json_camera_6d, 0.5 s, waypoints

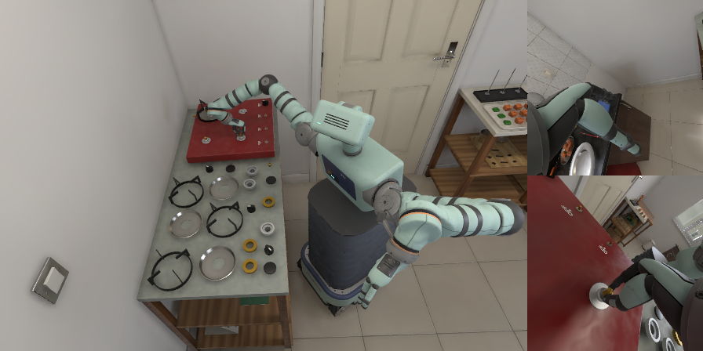R -121 -219 1622, 9 67 73, 100 -8 -5, 2, tips 13 28 104, 14 48 105, 5 37 53. L 260 263 725, 9 68 73, 70 -56 43, 81, tips 13 10 103, 18 -89 104, 3 -90 105. Base. Camera 1118, -9 -67 -73
{"right": {"position": [-0.121, -0.219, 1.622], "rotation": [-0.027, -0.736, 0.676, 0.996, -0.081, -0.048], "gripper": 0.002, "thumb": [0.013, 0.028, 0.104], "index": [0.014, 0.048, 0.105], "middle": [0.005, 0.037, 0.053]}, "left": {"position": [0.260, 0.263, 0.725], "rotation": [-0.705, -0.473, 0.529, 0.703, -0.565, 0.432], "gripper": 0.081, "thumb": [0.013, 0.010, 0.103], "index": [0.018, -0.089, 0.104], "middle": [0.003, -0.090, 0.105]}, "base": [0.000, 0.000, 0.000]}

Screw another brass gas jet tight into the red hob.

{"right": {"position": [-0.124, -0.219, 1.623], "rotation": [0.864, -0.425, 0.271, 0.494, 0.608, -0.621], "gripper": 0.000, "thumb": [0.015, 0.040, 0.100], "index": [0.015, 0.037, 0.101], "middle": [0.005, 0.037, 0.054]}, "left": {"position": [0.260, 0.263, 0.725], "rotation": [-0.705, -0.473, 0.528, 0.703, -0.565, 0.432], "gripper": 0.081, "thumb": [0.013, 0.010, 0.103], "index": [0.018, -0.089, 0.104], "middle": [0.003, -0.090, 0.105]}, "base": [0.000, 0.000, 0.000]}
